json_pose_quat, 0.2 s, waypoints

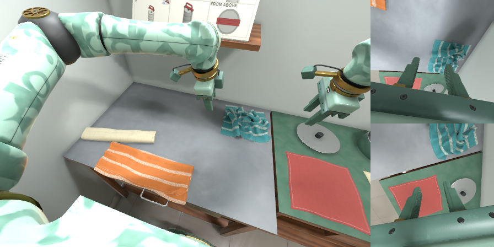R 546 -243 1064, 19 0 -98, 98 0 19, 42. L 517 60 1064, 25 -20 -95, 97 5 24, 48. Base. Head 18 50. Camera 132 26 1391, 61 20 -77, 31 -95 0
{"right": {"position": [0.546, -0.243, 1.064], "rotation": [0.070, 0.703, 0.705, 0.067], "gripper": 0.042}, "left": {"position": [0.517, 0.060, 1.064], "rotation": [0.159, 0.690, 0.706, 0.015], "gripper": 0.048}, "base": [0.000, 0.000, 0.000], "head": [0.316, 0.872]}

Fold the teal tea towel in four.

{"right": {"position": [0.546, -0.246, 1.064], "rotation": [0.069, 0.703, 0.704, 0.068]}, "left": {"position": [0.517, 0.058, 1.064], "rotation": [0.158, 0.690, 0.706, 0.016]}, "base": [0.000, -0.024, 0.000]}
